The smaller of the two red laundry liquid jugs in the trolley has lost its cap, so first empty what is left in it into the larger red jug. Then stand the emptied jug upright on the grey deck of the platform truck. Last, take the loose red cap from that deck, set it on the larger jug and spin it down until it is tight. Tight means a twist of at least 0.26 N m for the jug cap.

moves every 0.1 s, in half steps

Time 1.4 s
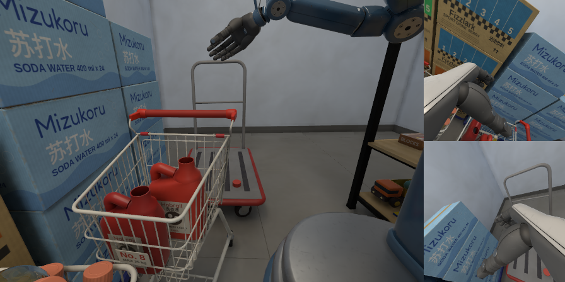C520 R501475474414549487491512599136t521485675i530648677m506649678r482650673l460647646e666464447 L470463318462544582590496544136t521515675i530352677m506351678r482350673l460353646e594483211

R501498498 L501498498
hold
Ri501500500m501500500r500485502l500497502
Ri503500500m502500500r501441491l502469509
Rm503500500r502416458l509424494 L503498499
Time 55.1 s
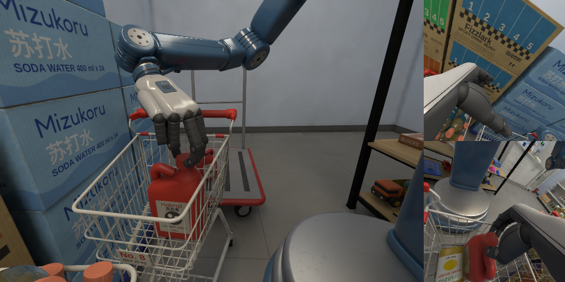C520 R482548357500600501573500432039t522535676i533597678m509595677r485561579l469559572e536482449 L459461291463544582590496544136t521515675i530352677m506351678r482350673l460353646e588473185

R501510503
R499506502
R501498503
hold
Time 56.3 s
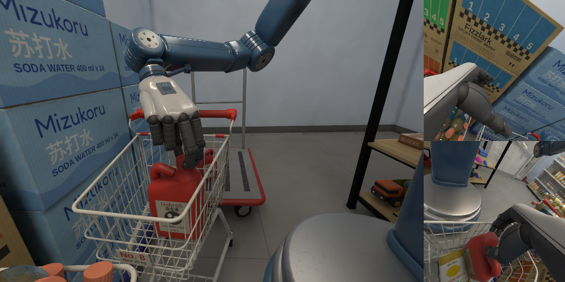C520 R482548357500600501554501416039t522535676i533597678m509595677r485561579l469559572e541484452 L459461291463544582590496543136t521515675i530352677m506351678r482350673l460353646e588473185

R501506503499568502500
R501506503499570502500
R501506503500572504500t502534490m499487496
R501506503500570504500
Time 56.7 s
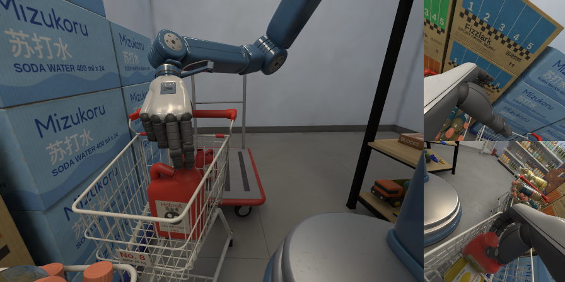C520 R481548357501600501508501400039t521535676i533597678m509594677r485561579l469559572e555487458 L459461291463544582590496543136t521515675i530352677m506351678r482350673l460353646e588473185

R501504503500570504500
R502506501501570503500
R502506501501570503500
R502506501501570503500
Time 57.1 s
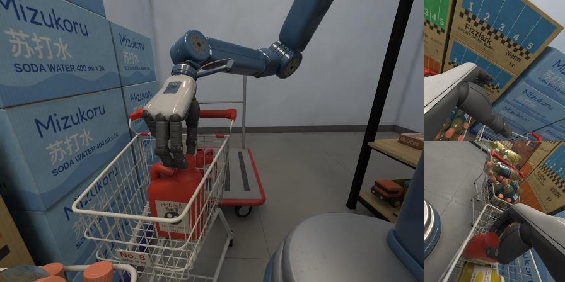C520 R481548357502600500461501408039t520535676i533596678m508594677r485561579l469559572e570492459 L459461291463544582590496543136t521515675i530352677m506351678r482350673l460353646e588473185

R502506501501570505500
R502504501502570504500
R503504499502570504500
R503506499502570504500
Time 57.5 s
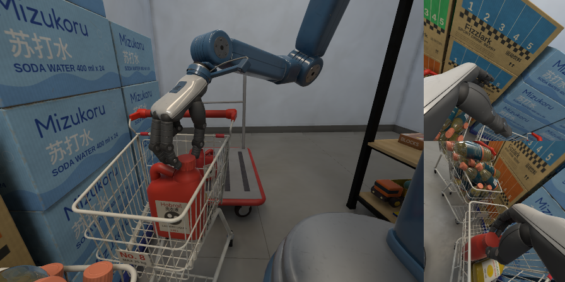C520 R481548358501600499422500437039t519534676i533596678m508594677r485561579l469559572e586500450 L459461291463544582590496543136t521515675i530352677m506351678r482350673l460353646e588473185

R503506499502570504500
R503504499503570502500t506535489i498481495
R503504499503570502500
R504506498505568503500
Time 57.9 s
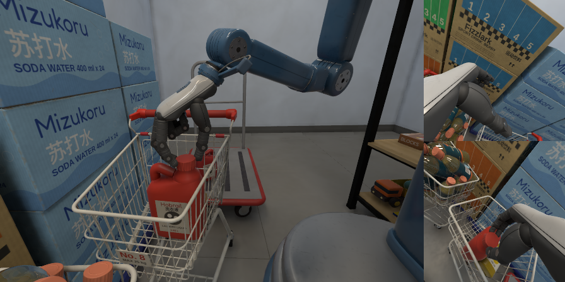C520 R481547358500600499402500481039t519535676i534595678m508594677r485561579l469559572e601508429 L459461291463544582590496543136t521515675i530352677m506351678r482350673l460353646e588473185

R504506498506568501500
R504504498504564500500
R504504498504552500500
R503504499503530502500t508535489m500487495
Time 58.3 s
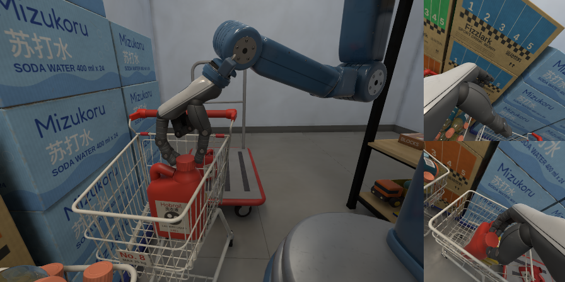C520 R481547358500600500402500520039t518535676i534596678m508595677r485561579l469559572e609511405 L459461291463544582590496544136t521515675i530352677m506351678r482350673l460353646e588473185

hold
hold
R501504498501500498500
hold
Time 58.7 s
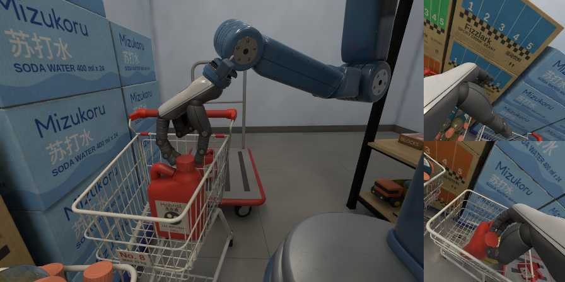C520 R481547358500600500403500522039t520535676i534596678m508595677r485561579l469559572e609511402 L459461291463544582590496544136t521515675i530352677m506351678r482350673l460353646e588473185

hold
hold
hold
hold
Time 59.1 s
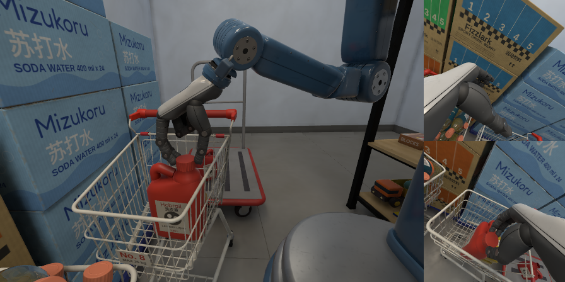C520 R481547358500600500403500522039t520535676i534596678m508594677r485561579l469559572e609511402 L459461291463544582590496544136t521515675i530352677m506351678r482350673l460353646e588473185

hold
hold
hold
hold
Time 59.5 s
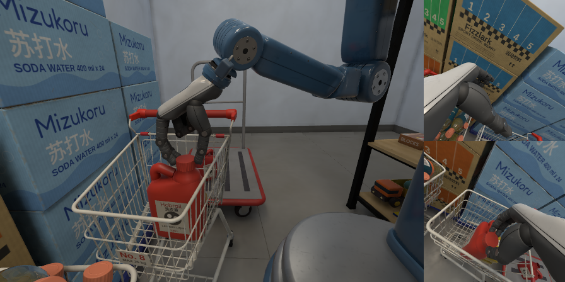C520 R481547358500600500403500522039t520535676i534596678m508594677r485561579l469559572e609511402 L459461291463544582590496544136t521515675i530352677m506351678r482350673l460353646e588473185

hold
hold
Rt508535489i497480494
hold
